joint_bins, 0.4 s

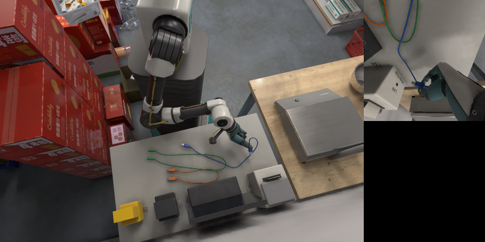R joints -19 24 126 3 -67 -135, 397 -380 926, 89 -39 -21, -13 23 -96, 1, tips 17 36 124, 16 59 126, 7 45 62, -10 43 56, -22 42 51. Torso joints 408. Base. Camera 150 -656 1844, -8 36 -93, 99 15 -3

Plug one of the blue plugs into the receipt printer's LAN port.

137 123 88 102 183 108 0 129 133 126 129 123 125 128 128 128 128 128 128 128 128 128 128 128 128 128
